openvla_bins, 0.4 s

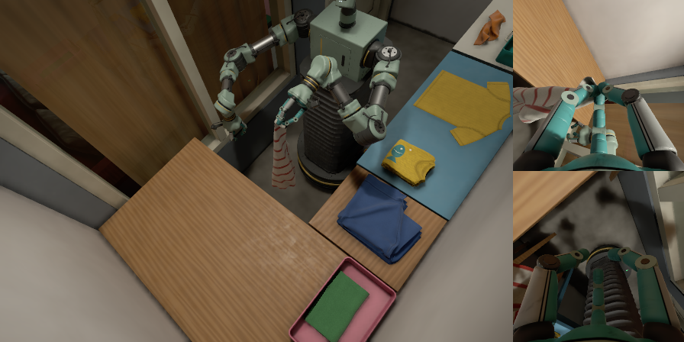R -100 -184 1589, 16 45 88, 24 -88 41, 33, tips 0 -24 147, 21 12 147, -21 12 147. L 88 -178 1132, -62 77 15, -37 -11 -92, 0, tips 0 7 148, 1 -3 146, -8 -3 149. Base. Camera 2204, -16 -45 -88

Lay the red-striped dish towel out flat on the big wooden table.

128 128 128 128 128 128 58 128 128 128 128 128 128 128 128 128 128 128 128 128 128 128 81 128 128 128 128 128 128 128 128 128 128 128 128
